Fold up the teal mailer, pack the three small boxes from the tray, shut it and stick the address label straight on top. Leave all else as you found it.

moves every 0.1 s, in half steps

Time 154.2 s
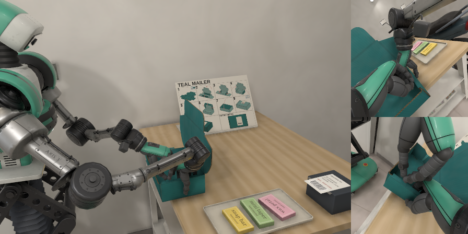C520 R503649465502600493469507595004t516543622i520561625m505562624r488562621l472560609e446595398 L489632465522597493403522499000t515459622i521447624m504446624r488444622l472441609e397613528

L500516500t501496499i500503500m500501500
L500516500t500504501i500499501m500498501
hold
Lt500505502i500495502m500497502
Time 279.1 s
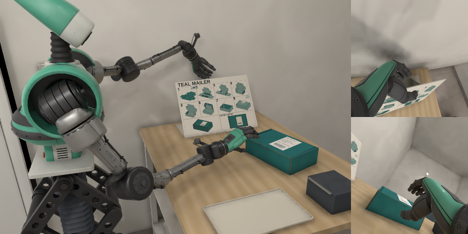C520 R568627517570553548548415523059t515510625i521583625m504583625r488584621l472586610e466614426 L548578646582556487520451415046t515484624i521423625m504423625r487422622l472420609e443560587

R471474512502454509500e507498460
R466488501495454517500e507496456 Le497494503
R463500485486456525500e508494452
R461512468478464533500e506490450
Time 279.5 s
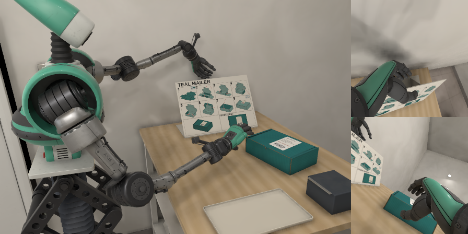C520 R560626517544564563549424543059t515510625i521583625m504583625r488584621l472586610e467613418 L548578646582556487520451415046t515484624i521423625m504423625r487422622l472420609e442560587

R468528447470476539500e506488450 L499498498498500499500
R476536426464490544500e506486450
R483538408460502545500e506486452
R495534390456516543500e505486456
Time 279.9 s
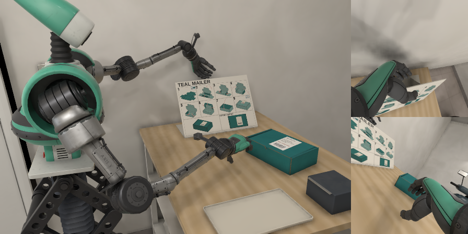C520 R554635500518588545565455561059t515510625i521583625m504583625r488584621l472586610e468611408 L548578645582556487520451415046t515484624i521423625m504423625r487422622l472420609e442560587

R500526379457528540500e504486459
R505514374459538534500e503486461
R507504377463544527500e502484465
R507496383467546521500e503486470
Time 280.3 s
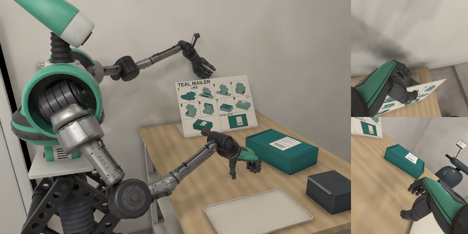C520 R555638473505599516587488547059t515510625i521583625m504583625r488584621l472586610e468608400 L548578645582556487520451415046t515484624i521423625m504423625r487422622l472420609e442560587

R505490397473544515500e503488476
R504490416478540510500e501490482
R502488436486532506500
R502490459491520504500
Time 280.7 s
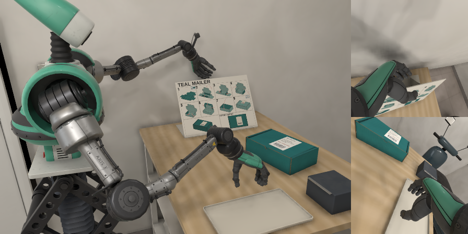C520 R556636456500600502597499523059t515510625i521583625m504583625r488584621l472586610e468606395 L548578645582556487520451415046t515484624i521423625m504423625r487422622l472420609e442559587

R499496481
R501496496498502501500
R500498500
hold
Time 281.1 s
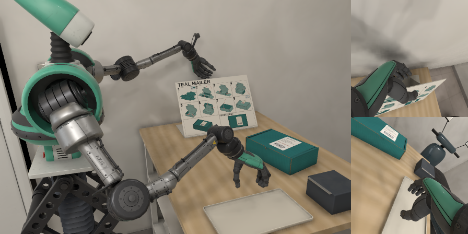C520 R556635454500600500598500521059t515510625i521583625m504583625r488584621l472586610e468605395 L548578645582556487520451415046t515484624i521423625m504423625r487422622l472420609e442559587

hold
R499526502 L506508502499504510500t500499500r500503500l500503500
R501552502 L508516500499510518500t500492499i500503500m500502500r500506500l500506500
R501568502498500499500 L509522492499508516500t500498500i500502500r500502500l500503500
